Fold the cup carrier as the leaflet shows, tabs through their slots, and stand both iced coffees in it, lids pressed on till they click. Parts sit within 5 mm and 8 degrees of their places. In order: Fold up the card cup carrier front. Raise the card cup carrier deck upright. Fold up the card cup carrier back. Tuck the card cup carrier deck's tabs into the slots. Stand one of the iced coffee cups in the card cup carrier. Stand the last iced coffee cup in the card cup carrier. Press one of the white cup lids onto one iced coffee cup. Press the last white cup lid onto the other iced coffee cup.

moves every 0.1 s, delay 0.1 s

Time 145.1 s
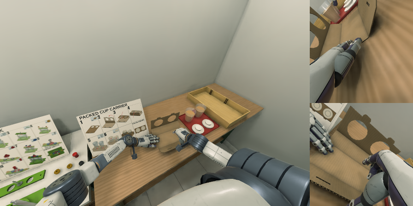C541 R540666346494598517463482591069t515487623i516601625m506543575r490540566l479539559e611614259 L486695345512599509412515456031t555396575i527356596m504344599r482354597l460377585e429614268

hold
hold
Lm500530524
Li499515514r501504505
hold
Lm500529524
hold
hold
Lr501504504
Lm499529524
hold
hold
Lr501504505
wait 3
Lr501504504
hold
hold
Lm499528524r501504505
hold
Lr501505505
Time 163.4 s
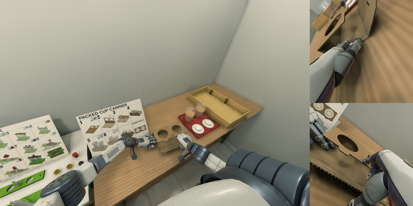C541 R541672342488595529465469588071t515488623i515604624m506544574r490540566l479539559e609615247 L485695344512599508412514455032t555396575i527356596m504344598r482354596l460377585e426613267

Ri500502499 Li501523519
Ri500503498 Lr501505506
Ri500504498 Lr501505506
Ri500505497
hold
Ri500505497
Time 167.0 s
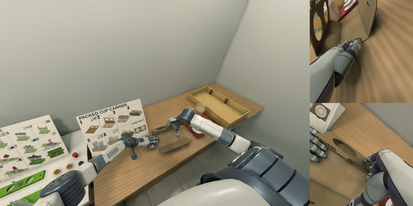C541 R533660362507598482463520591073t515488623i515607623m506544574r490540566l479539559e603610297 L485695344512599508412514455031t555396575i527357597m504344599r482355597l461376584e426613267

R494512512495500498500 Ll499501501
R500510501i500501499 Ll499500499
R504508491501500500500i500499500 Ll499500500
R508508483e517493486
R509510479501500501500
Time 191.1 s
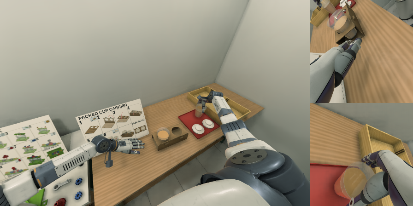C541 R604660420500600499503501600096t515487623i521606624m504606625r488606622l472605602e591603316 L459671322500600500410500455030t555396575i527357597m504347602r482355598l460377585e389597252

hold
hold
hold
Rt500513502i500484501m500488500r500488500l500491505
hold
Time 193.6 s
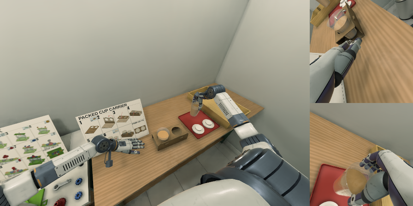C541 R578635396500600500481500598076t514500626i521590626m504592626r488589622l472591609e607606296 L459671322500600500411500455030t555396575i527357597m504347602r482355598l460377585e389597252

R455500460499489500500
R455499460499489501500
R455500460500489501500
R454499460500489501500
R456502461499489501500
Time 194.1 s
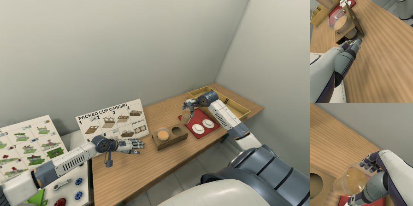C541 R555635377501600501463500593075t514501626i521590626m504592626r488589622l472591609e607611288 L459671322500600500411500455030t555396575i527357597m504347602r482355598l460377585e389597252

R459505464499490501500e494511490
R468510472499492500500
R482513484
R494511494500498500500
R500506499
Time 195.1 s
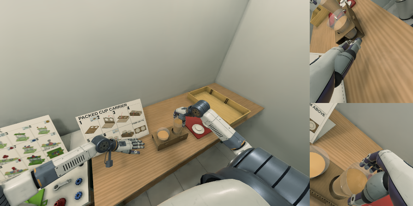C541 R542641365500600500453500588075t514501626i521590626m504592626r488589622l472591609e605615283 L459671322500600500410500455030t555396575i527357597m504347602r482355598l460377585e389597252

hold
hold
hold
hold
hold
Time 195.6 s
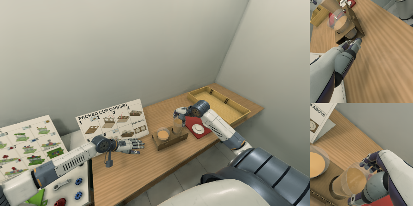C541 R542641365500600500453500588075t514501626i521590626m504592626r488589622l472591609e605615283 L459671322500600500410500455030t555396575i527357597m504347602r482355598l460377585e389597252

R500505500
R501512500
R501523500
R501529500
R500534500
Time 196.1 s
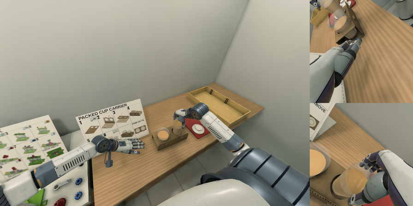C541 R543649365500600500453500588075t514501626i521590626m504592626r488589622l472591609e604617281 L459671322500600500410500455030t555396575i527357597m504347602r482355598l460377585e389597252

R500532500
R500525499
R500516499
R500508500
R500504500
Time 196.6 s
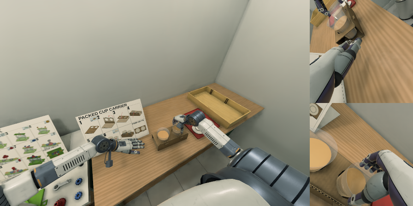C541 R543660365500600500453500588075t514501626i521590626m504592626r488589622l472591609e602620277 L459671322500600500410500455030t555396575i527357597m504347602r482355598l460377585e389597252

R500503500
hold
R501502500
hold
hold
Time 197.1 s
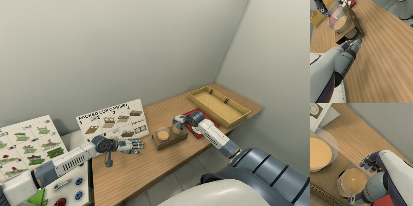C541 R543660365500600500453500588075t514501626i521590626m504592626r488589622l472591609e602620277 L459671322500600500411500455030t555396575i527357597m504347602r482355598l460377585e390597252

R500499500500500500500
hold
hold
hold
R500499500
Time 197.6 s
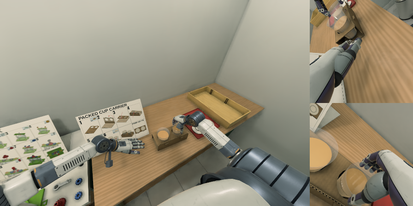C541 R543660365500600501453500588075t514501626i521590626m504592626r488589622l472591609e602620277 L459671322500600500410500455030t555396575i527357597m504347602r482355598l460377585e389597252

hold
hold
hold
R500500500t500506500i500494500l500499500
Rt500502500i500498500l500499500
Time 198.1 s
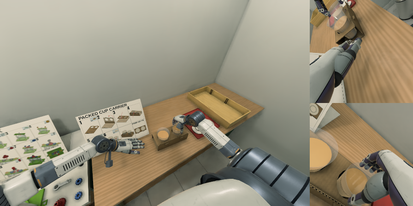C541 R543660365500600500453500588075t514501626i521590626m504592626r488589622l472591609e602620277 L459671322500600500410500455030t555396575i527357597m504347602r482355598l460377585e389597252

Rt500499500i500501500m500501500r500501500l500502499
Rt500496500i500503500m500504500r500504500l500503499
Rt500495500i500505501m500506500r500506500l500504499
Rt500492498i500510499m500513500r500513500l500512495
Rt501491498i500512498l500511495
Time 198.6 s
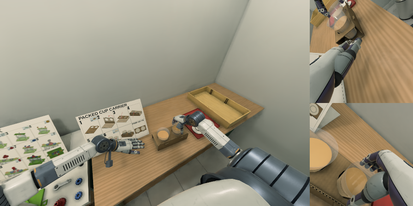C541 R543660365500600500453500588090t514494625i521598626m504599626r488597622l472597606e602620277 L459671322500600500410500455030t555396575i527357597m504347602r482355598l460377585e389597252

Rt501492497r500509500
Rt501497499r500505500
Ri500501500
hold
hold
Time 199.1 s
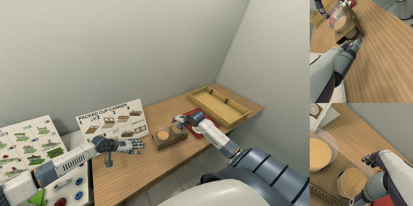C541 R543660365500600500453500588096t516487623i521606624m504606626r488607622l472604602e602620277 L459671322500600500410500455030t555396575i527357597m504347602r482355598l460377585e389597252

hold
R500496500
R501491500
R502480501
R507473502499500500500
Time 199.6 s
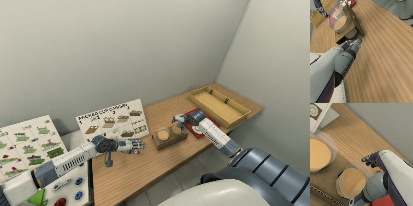C541 R543656365500600500453500588096t516487623i521606624m504606626r488607622l472604602e603619278 L459671322500600500410500455030t555396575i527357597m504347602r482355598l460377585e389597252

R523476506
R539486511
R551495514
R553499515
R553501515
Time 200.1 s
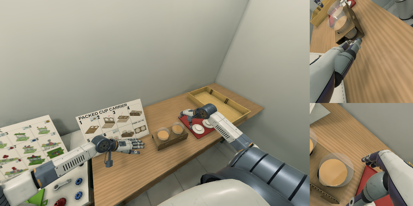C541 R561650370500600499453501588096t516487623i521606624m504606626r488607622l472604602e611611278 L459671322500600500411500455030t555396575i527357597m504347602r482355598l460377585e389597252

R553500515
R552501515
R550504514
R545517512
R535531510
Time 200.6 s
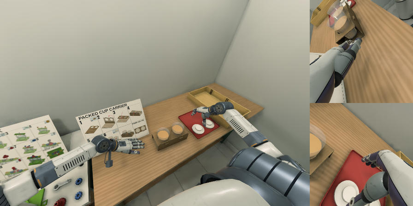C541 R587652378500600499453500588096t516487623i521606624m504606626r488607622l472604602e615606278 L459671322500600500410500455030t555396575i527357597m504347602r482355598l460377585e389597252

R520544506
R508547503
R501539500
R500526500
R499513499
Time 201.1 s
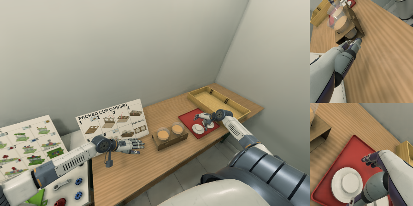C541 R592671379500600499453501588096t516487623i521606624m504606626r488607622l472604602e611611279 L459671322500600500410500455030t555396575i527357597m504347602r482355598l460377585e389597252

hold
R500500500
hold
hold
R500507500t499515501i500488501m500488499r500488500l500492504
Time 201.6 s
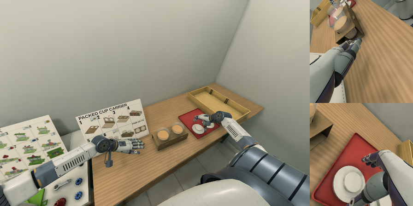C541 R592673379500600499453501588096t516487623i521606624m504606626r488607622l472604602e610612279 L459671322500600500410500455030t555396575i527357597m504347602r482355598l460377585e389597252

R499515500
R499521500t500513501i500487500m500489500r500490499
R500520501i500490500m500489501r500489500l501494503
R500513501i500495500m500495500r500495500l501491503
Ri500496500m500495500r500495500
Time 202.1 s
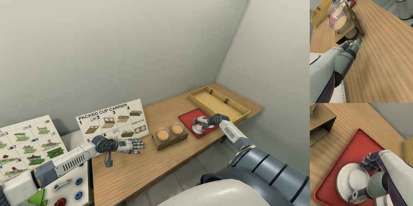C541 R592681379500600499453501588067t515505626i521587625m504588626r488589622l473592608e607615280 L459671322500600500410500455030t555396575i527357597m504347602r482355598l460377585e389597252

Rt500503498r500497500l500496501
Rt500499500i500497500m500497500
Rt500505500i500495500m500496500
Rt500511500i500489500m500489500r500489500l500488500
Rt500511500i500488500m500488500r500488500
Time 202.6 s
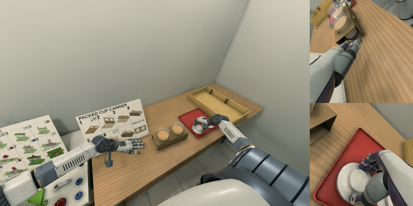C541 R592680379500600500453501588056t515510625i521580625m504582625r488583622l473584610e607615280 L459671322500600500410500455030t555396575i527357597m504347602r482355598l460377585e389597252

Rt500511500i500495500m500489500r500488500l500490500
Rt500498500i500495500m500494500r500495500l500496500
Ri499500500m500493499r500497500
Rt500503499i500498500m500498499r500497500l500497500
Rt500510499i500497499m500498499
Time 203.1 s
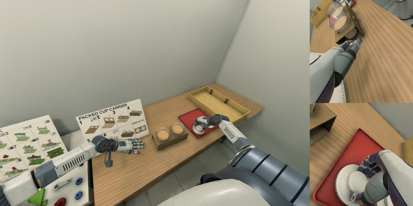C541 R592680380500600500453500588050t515509625i521573626m504575626r488571622l473573609e607615280 L459671322500600500410500455030t555396575i527357597m504347602r482355598l460377585e389597252

hold
R500499499t500510499i500496499m500497499r499498500l500498500
R500496499
R500486500500500500500t500508500m500496500r500499500
R501473500i500494499m500498500
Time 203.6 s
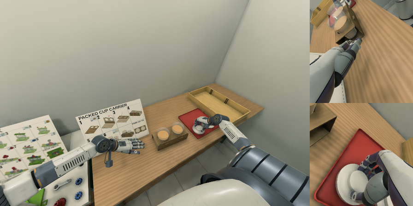C541 R592678379500600499453501588046t515513624i521573625m504574625r487568622l472570609e608614279 L459671322500600500410500455030t555396575i527357597m504347602r482355598l460377585e389597252

R500460500
R500452499
R499447500
R496445500
R486452496
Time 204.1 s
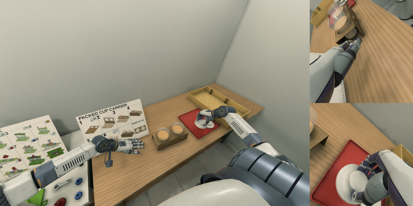C541 R591655379500600500453500588045t515513625i522573625m504573625r488568622l472570609e615606278 L459671322500600500410500455030t555396575i527357597m504347602r482355598l460377585e389597252

R471462490t502508499i499493499m500497500r500498500l500498500
R458478485
R449490483
R446498482
R445500482e490513502
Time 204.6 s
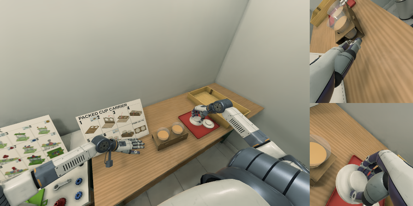C541 R571644372501600500453500588043t516513624i521572625m504572625r488566622l472569609e616605277 L459671322500600500410500455030t555396575i527357597m504347602r482355598l460377585e389597252

R446500482
R445500482
R445500482
R445500482
R445500481
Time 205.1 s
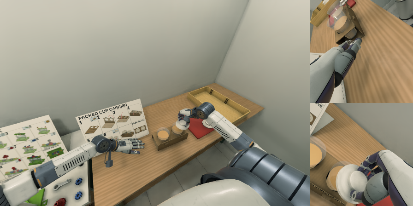C541 R544644363500600500453500588043t516514624i521572625m504572625r488566622l472569609e609612281 L459671322500600500410500455030t555396575i527357597m504347602r482355598l460377585e389597252

R445500481
R446501482t500508499
R449501483
R459504486
R474507491
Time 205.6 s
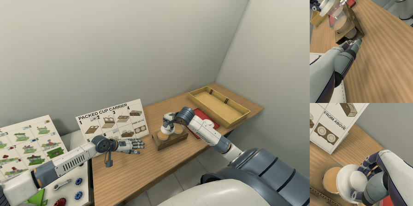C541 R518644354500600500453500588042t516514624i521572625m504572625r488566622l472569609e595622288 L459671322500600500410500455030t555396575i527357597m504347602r482355598l460377585e390597252

R488507496
R497504499
R500501500
hold
hold
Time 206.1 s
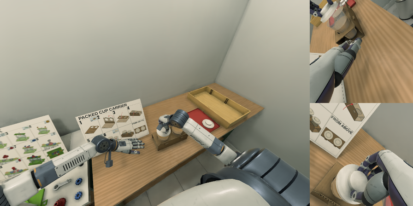C541 R515646353500600500453500588043t515513624i521572625m504572625r488566622l472569609e592624288 L459671322500600500410500455030t555396575i527357597m504347602r482355598l460377585e389597252

R499503501
R499507501
R499511502
R500513502
R500512501
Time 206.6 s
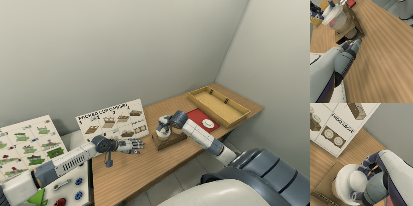C541 R515650354500600500453500588045t515512624i521573625m504573625r488566622l472569609e592624287 L459671322500600500410500455030t555396575i527357597m504347602r482355598l460377585e389597252

R500511500
R499510500
R500510500
R501511499
R501514499
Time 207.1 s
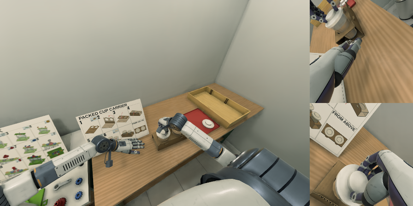C541 R515653355499600501453499588046t515511624i521572625m504572624r488566622l472569609e592625286 L459671322500600500411500455030t555396575i527357597m504347602r482355598l460377585e389597253

R501515500
R501515500
R501515500
hold
hold
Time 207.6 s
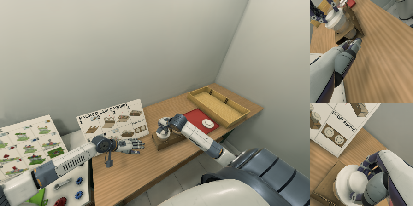C541 R514653355499600502453498588046t515510624i521571625m504571624r488566622l472569609e592625286 L459671322500600500411500455030t555396575i527357597m504347602r482355598l460377585e389597253

R501512500t500506500i500498500m500500501
R501508500t500501500i500501500m500500501
R501505500t500498500i500502500m500502500r500502500l500502500
R501501499t500496500i500505500m500505500r500505500l500505500
R501500499t500492500i500514500m500514501r500513500l500515500
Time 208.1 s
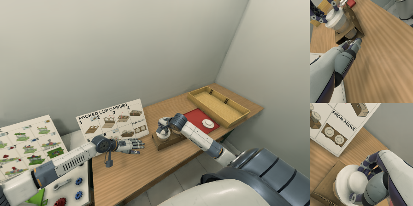C541 R515653354500600501453499588050t515507624i521573625m504572623r488569622l472571609e592625285 L459671322500600500410500455030t555396575i527357597m504347602r482355598l460377585e389597252

R501499500t500495500i500516500m500517501r500514500l501516500
R500497500t500502500i500509500m500510501r500514500
R500496500m500503501
R500492500m500499501l500503500
R502487501
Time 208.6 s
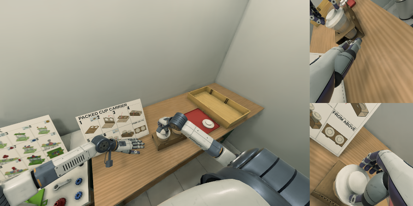C541 R515652354500600500453500588066t515506624i521587625m504587625r488586622l473588609e592625286 L459671322500600500410500455030t555396575i527357597m504347602r482355598l460377585e389597252

R508479503
R518476507
R533482513
R546493517e528482492
R553499519
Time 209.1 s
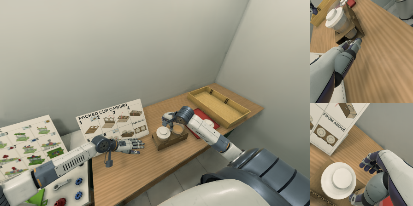C541 R527643359500600500453500588065t515507624i521587625m504586625r488586622l473589609e600618287 L459671322500600500411500455030t555396575i527357597m504347602r482355598l460377585e390597252

R553501520
R553500520
R553500520
R554500520
R553500520
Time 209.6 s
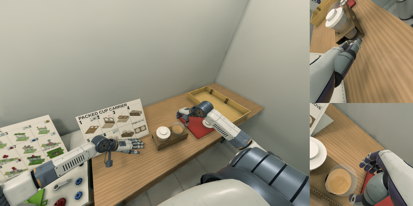C541 R553643368500600500453500588065t515507624i521587625m504586625r488586622l473589609e612609281 L459671322500600500410500455030t555396575i527357597m504347602r482355598l460377585e389597252

R553501520
R553500520
R553500520
R553500520
R553500520
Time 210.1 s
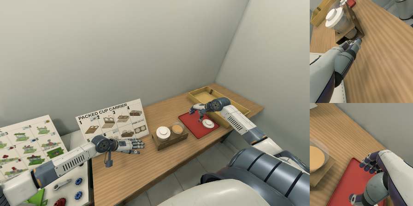C541 R580643379500600500453500588065t515507624i521587625m504586625r488586622l473589609e617603281 L459671322500600500411500455030t555396575i527357597m504347602r482355598l460377585e389597252

R553501519
R553500520
R553502520
R551507520
R547517518
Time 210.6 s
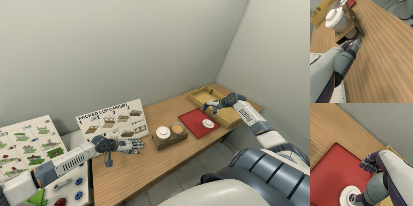C541 R606644388500600500453500588065t515507624i521587625m504586625r488586622l473589609e617598287 L459671322500600500410500455030t555396575i527357597m504347602r482355598l460377585e389597252

R538531514
R527543510
R515552505
R505551502
R500542500
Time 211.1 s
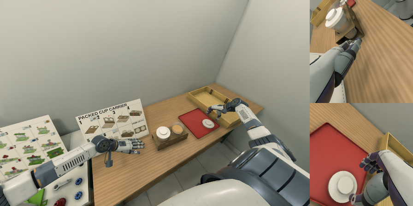C541 R619665393500600499453500588065t515507624i521587625m504586625r488586622l473589609e609602297 L459671322500600500410500455030t555396575i527357597m504347602r482355598l460377585e389597252

R499528500
R500514500
hold
hold
R500501499
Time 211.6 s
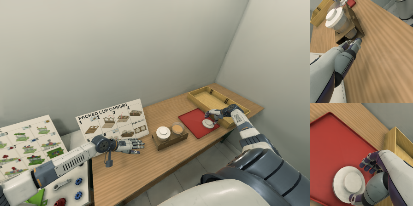C541 R618672393500600500453500588065t515507624i521587625m504586625r488586622l473589609e606605299 L459671322500600500410500455030t555396575i527357597m504347602r482355598l460377585e389597252

hold
R500504500t500502501i500498501m500499500r500499500l499500500
R500511501
R500518500t500501500i500499500
R500520501l500499500
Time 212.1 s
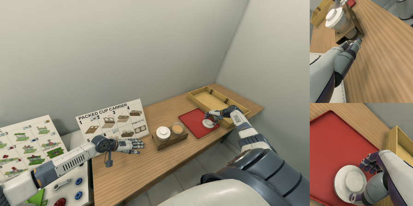C541 R618676393500600500453500588062t515508625i521585626m504586625r488586622l472589609e604606301 L459671322500600500410500455030t555396575i527357597m504347602r482355598l460377585e389597252

R500516500l501499500
R499509500
hold
hold
R501500500
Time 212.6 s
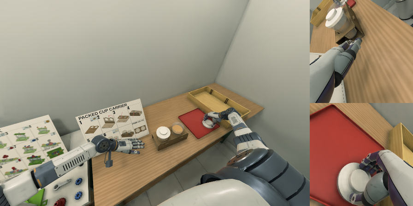C541 R618680393500600500453500588062t515508624i521585625m504585625r488586622l473588609e602607303 L459671322500600500410500455030t555396575i527357597m504347602r482355598l460377585e389597252

hold
Rt500513500i500488500m500488500r500488500l500488500
hold
Rt500512500i500488500m500488500r500489499l500490499
Rt500502500i500503500m501500499r500500499l500501500
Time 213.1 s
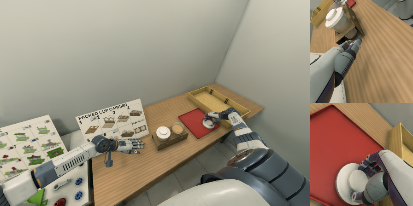C541 R619680393500600500453500588049t515513625i521575626m503579626r488574622l473575609e602607303 L459671322500600500410500455030t555396575i527357597m504347602r482355598l460377585e389597252

Rt500506499i500502500r500502500
hold
R500499500t500508499i500496499m500497500r500498500l500497500
R500496500r500497500
R500486501
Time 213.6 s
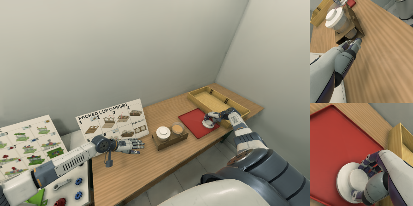C541 R619680393500600500453500588048t515516624i521578625m504579625r488574622l473576610e602607302 L459671322500600500410500455030t555396575i527357597m504347602r482355598l460377585e389597252

R500474501t501507500m500497500r500498500l500498500
R501461500t501508499i500495500
R501452499
R499446500
R496445499t500507499i499494499m500497499r500499500l500499500
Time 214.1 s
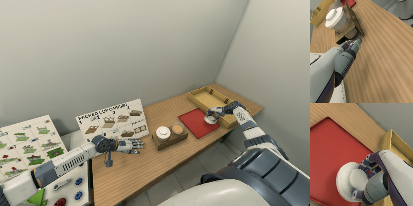C541 R619660393501600500453500588045t515517624i521578626m504578625r488572622l473574610e611601296 L459671322500600500410500455030t555396575i527357597m504347602r482355598l460377585e389597252

R486452495
R472463490
R458478485e511498478
R450489482
R447498480
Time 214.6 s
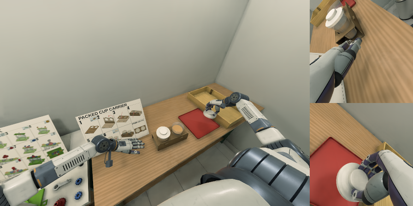C541 R604644388501600500453500588044t515517624i521577625m504576625r488571621l473573610e618598287 L459671322500600500411500455030t555396575i527357597m504347602r482355598l460377585e389597252

R446500480
R446501480
R446500481
R446501481
R445500480
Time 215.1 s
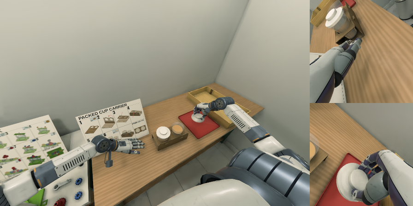C541 R577644378501600500453500588044t515517624i521577625m504576625r488571621l473573610e617603281 L459671322500600500410500455030t555396575i527357597m504347602r482355598l460377585e389597252

R446500480
R446500480
R447500481
R449502482
R459504486
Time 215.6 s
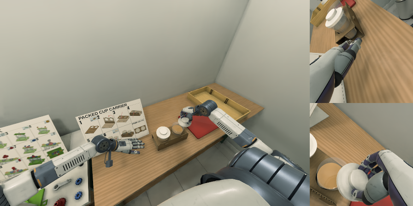C541 R550644368500600500453500588044t515518624i521576625m504576625r488571621l473573610e612608283 L459671322500600500410500455030t555396575i527357597m504347602r482355598l460377585e389597252

R474507491
R488507495
hold
hold
hold
